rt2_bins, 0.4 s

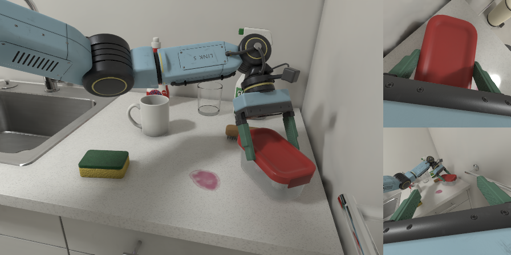R 368 -43 309, 39 92 -7, 91 -40 -11, 110. L 526 504 73, 32 -48 -81, -83 -56 1, 97. Camera 465 -27 375, -18 88 -45, 98 21 2

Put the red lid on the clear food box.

0 128 128 128 128 128 128 0 127 130 123 120 121 128 41
